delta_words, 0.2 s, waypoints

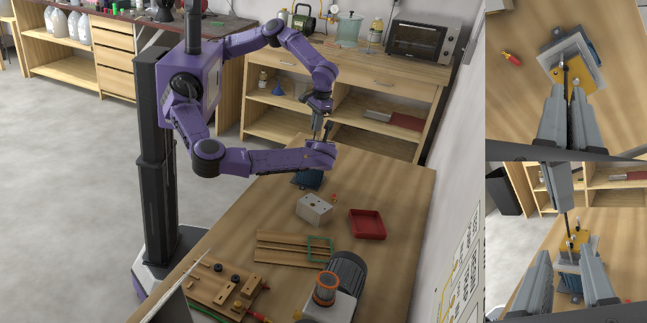R 297 666 1205, 12 31 94, 99 0 -13, 29. L 315 673 1343, 0 100 0, -37 -1 93, 8. Base. Camera 934, 3 53 85, 100 -6 0

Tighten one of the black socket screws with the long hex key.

R right 0 L right 1 up 11 near 1 ccw 35 close 8 B500500500
